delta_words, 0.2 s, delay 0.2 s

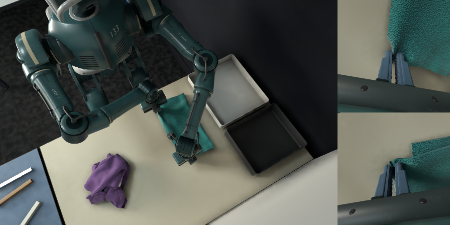R -80 1032 463, 9 99 4, 90 -10 43, 7. L 59 1029 240, 10 99 4, 84 -10 53, 8. Base. Camera 1807, -2 92 40, 100 2 0

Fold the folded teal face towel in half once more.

R right 4 up 50 away 3 tipnear 1 tipleft 1 close 5 L up 48 tipnear 2 cw 1 tipleft 3 close 6 B500500500
